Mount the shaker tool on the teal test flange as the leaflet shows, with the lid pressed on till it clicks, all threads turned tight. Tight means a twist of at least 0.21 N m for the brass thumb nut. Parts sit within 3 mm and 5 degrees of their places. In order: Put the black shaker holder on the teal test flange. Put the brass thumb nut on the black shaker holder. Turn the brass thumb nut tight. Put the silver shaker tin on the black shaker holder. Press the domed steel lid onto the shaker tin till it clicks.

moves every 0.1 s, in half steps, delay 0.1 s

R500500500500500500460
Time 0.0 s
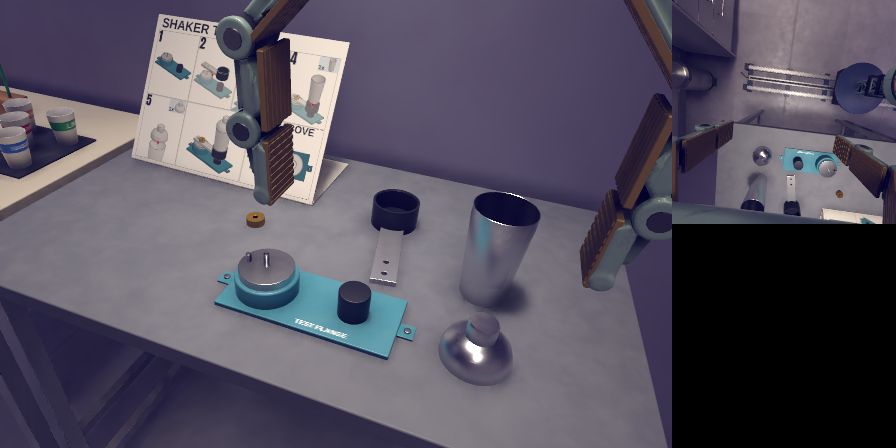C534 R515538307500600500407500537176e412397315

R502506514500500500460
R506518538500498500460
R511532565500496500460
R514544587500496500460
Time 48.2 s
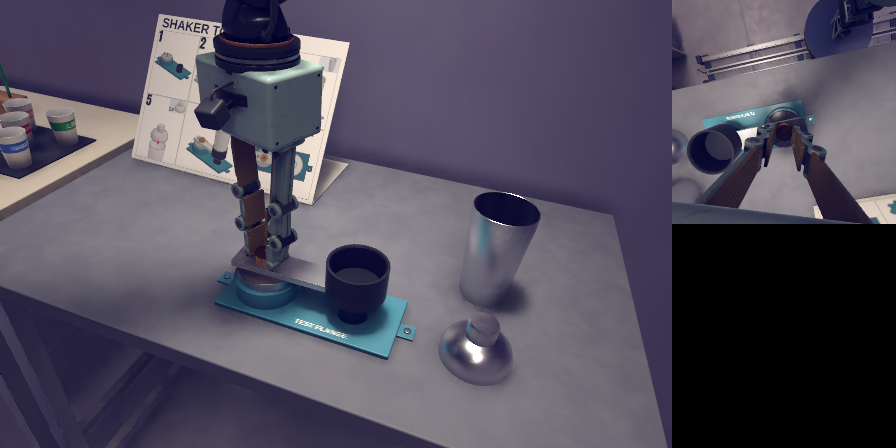C534 R483595377500600500430501571030e424410357

R498498500500580502500
R498498500500578502500
R498498500502578500500
R496498500502580500500
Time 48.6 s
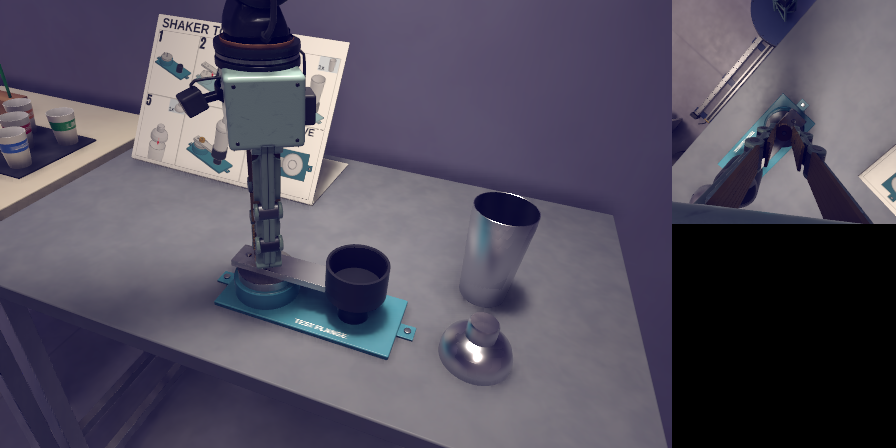C534 R483595377500600500483500599030e424410357

R496498500500580500500
R498498502500578502500
R498498502502578502500
R498498500502580502500
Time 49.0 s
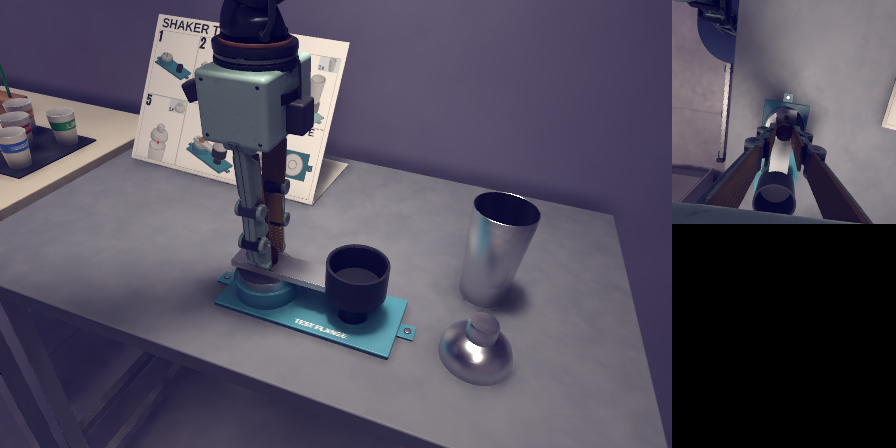C534 R483595377501600499542500591030e424410357

R498498502502580500500
R498498502500578500500
R498498502502578500500
R498498502502580500500
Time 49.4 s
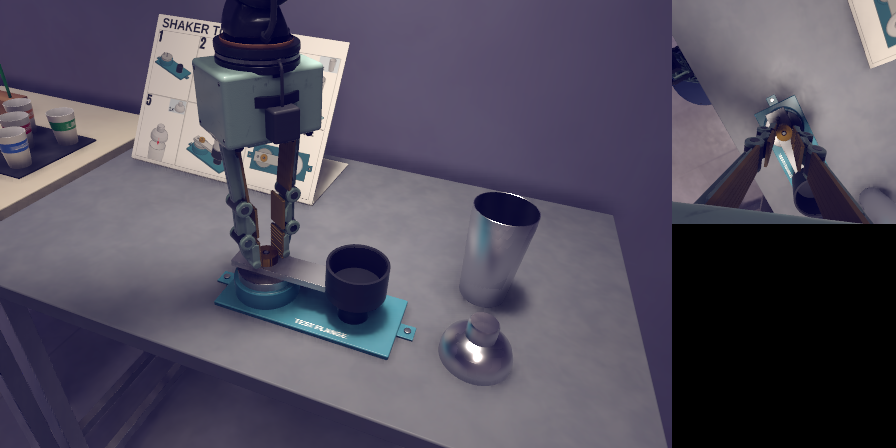C534 R483595377500600499586500551030e424410357

R498498502502580500500
R498498502500578500500
R498498502502578500500
R498498502502580500500
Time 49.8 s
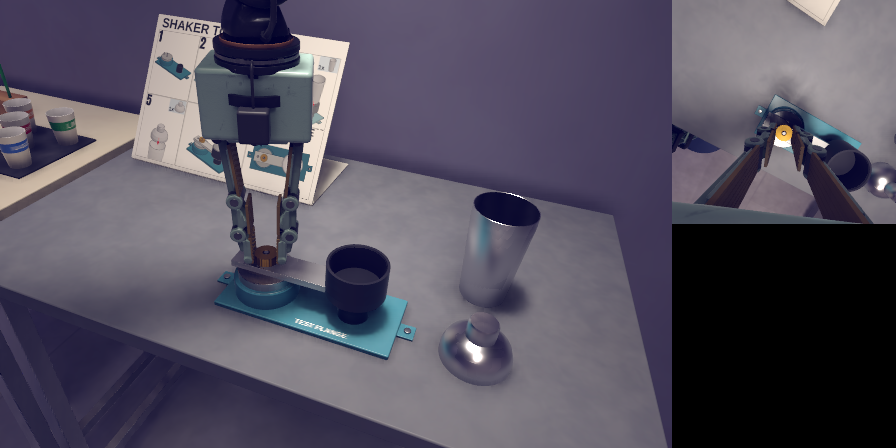C534 R483595377500600499600500493030e424410357

R498498502502580500500
R498498502500578500500
R498498502500578500500
R498498502500574500500
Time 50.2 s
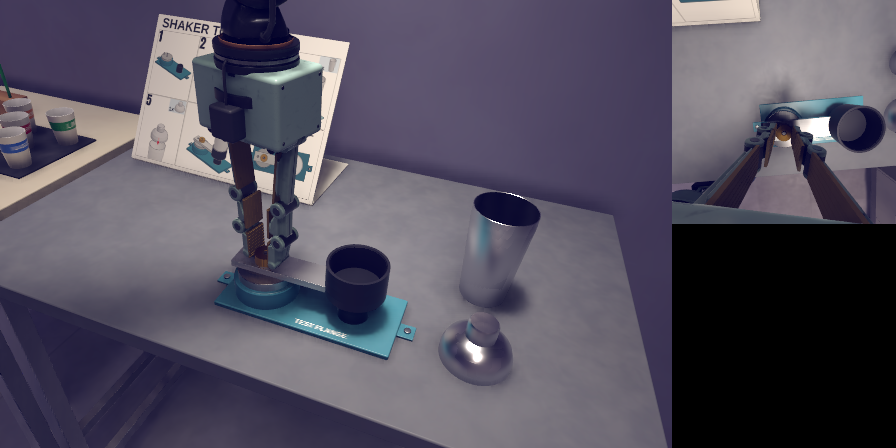C534 R483595377500600500578500438030e424410357

R498498502502546500500
R498498502502516500500
hold
hold
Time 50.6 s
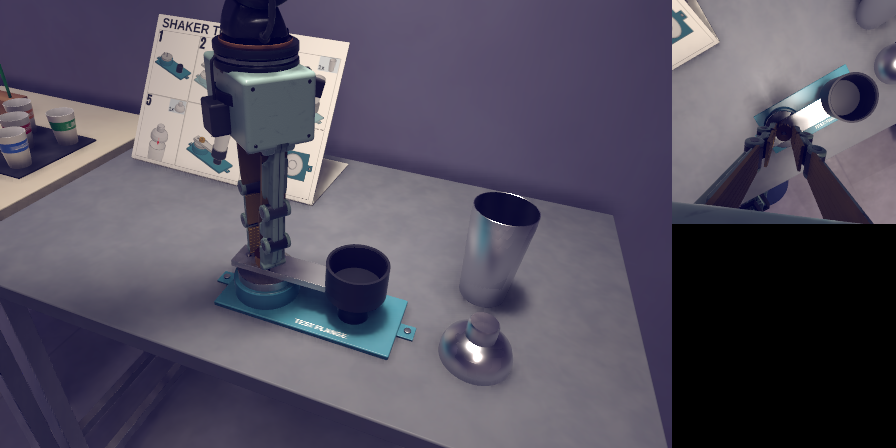C534 R483595377500600500551500414030e424410356

R498498502500498502510
R498498502500498502509
hold
hold
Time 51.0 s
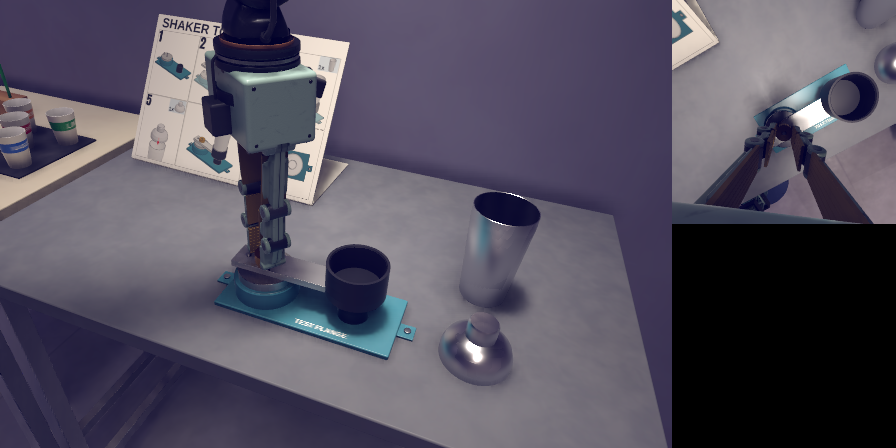C534 R483595377500600500551500414030e424410356

R500500500500500500500
hold
R500500500500482500500
R500500500500448500500
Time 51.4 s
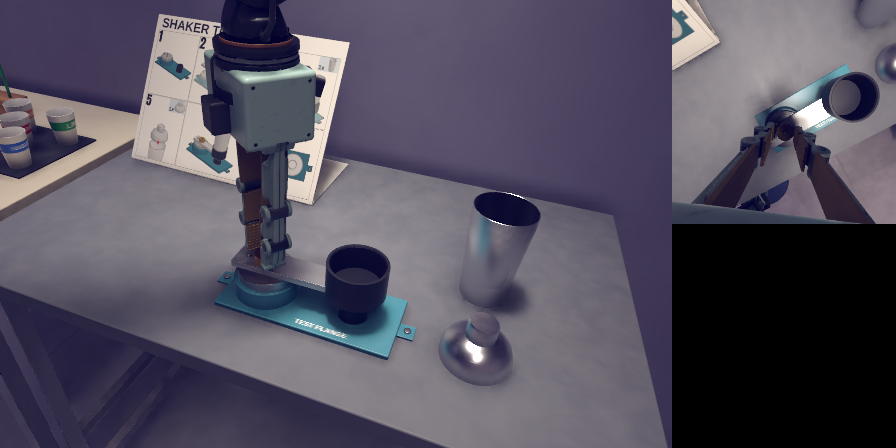C534 R483594378500600500553500415039e424410357

R500500500500424500500
R500500500500418500500
R500500500500418500500
R500500500500420500500
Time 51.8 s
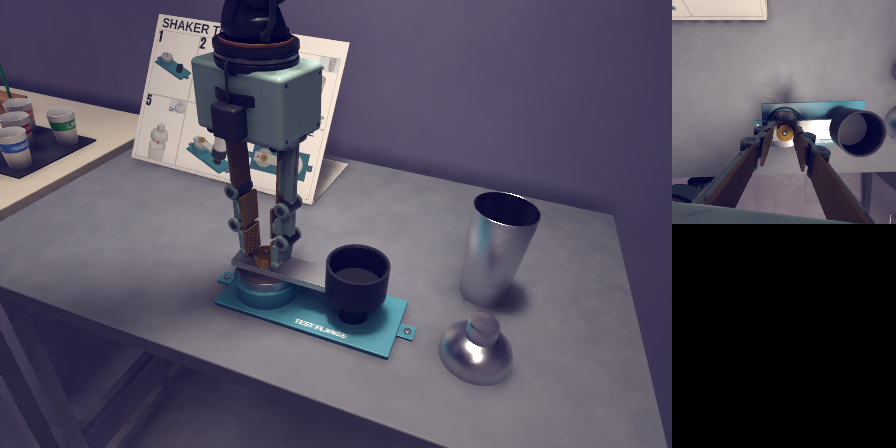C534 R483594378500600500590500455039e424410357

R500500500500420500500
R500500500500418500500
R500500500500418500500
R500500500500420500500
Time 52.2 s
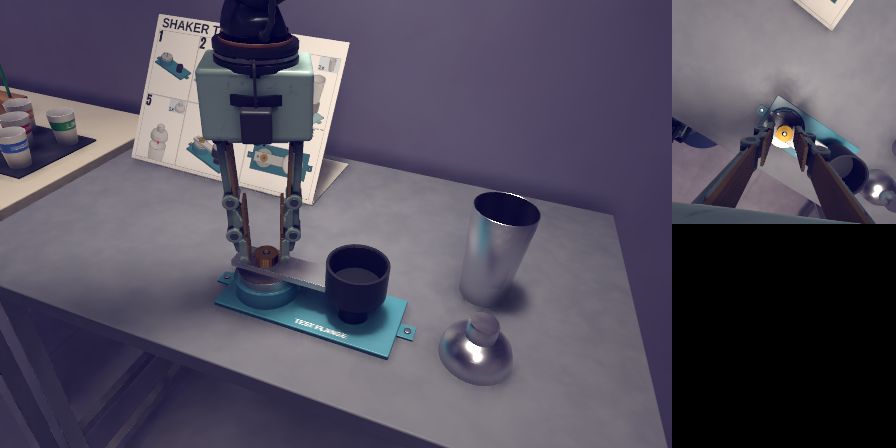C534 R483594378500600500599500516039e424410357

R500500500500420500500
R500500500500420500500
R502500500500418500500
R502500500500418500500
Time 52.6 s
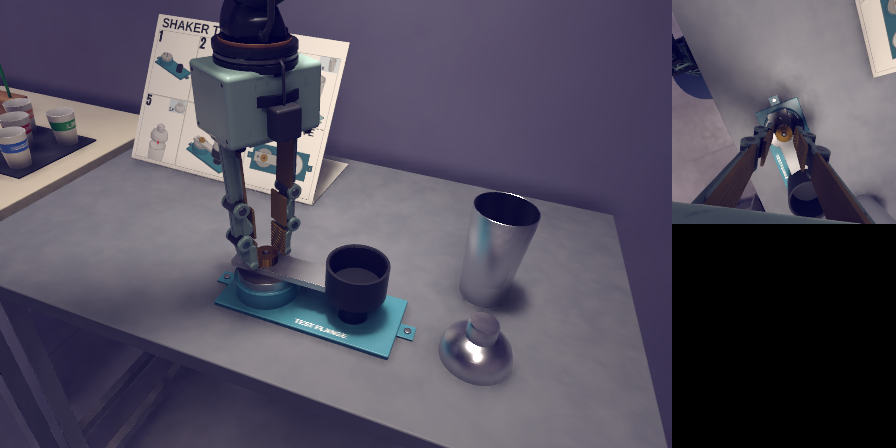C534 R483594378500600500572500570039e424410357

R500500500500420500500
R498500500500420500500
R500500500500420500500
R500500500500418500500
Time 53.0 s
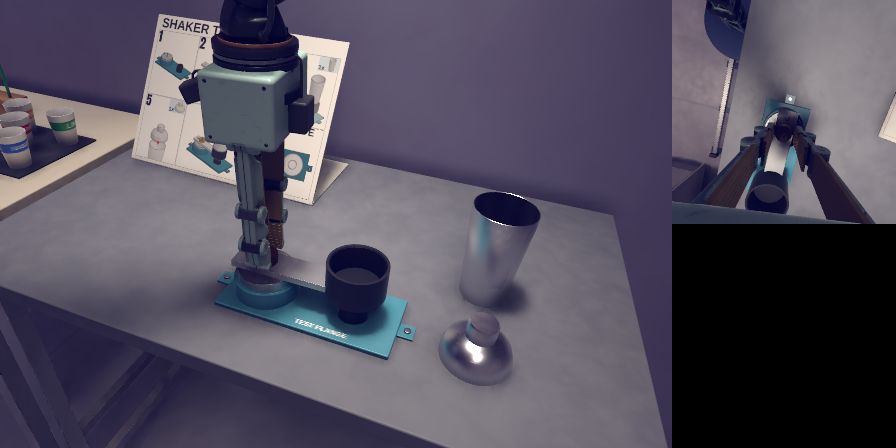C534 R483594378500600500518500598039e424410356

R500500500500418500500
R500500500500420500500
R500500500500422500500
R500500500498444500500
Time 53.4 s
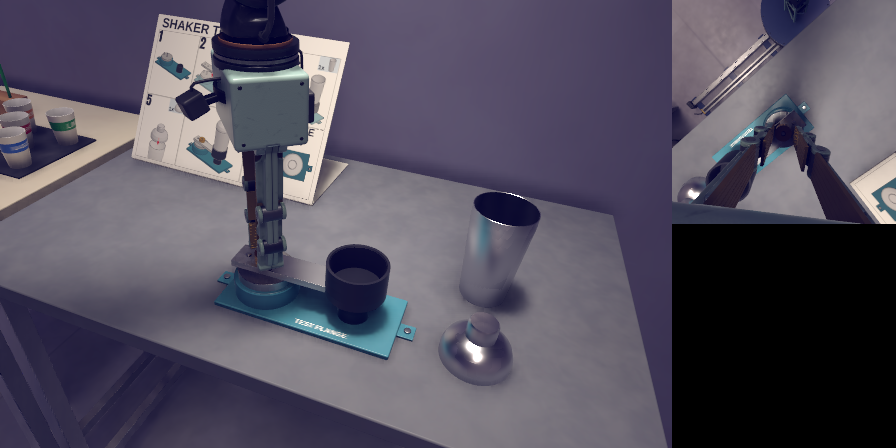C534 R483594378500600500458500591039e424410356

R500500500498476500500
R500500500500496500500
R500500498500500500461
hold
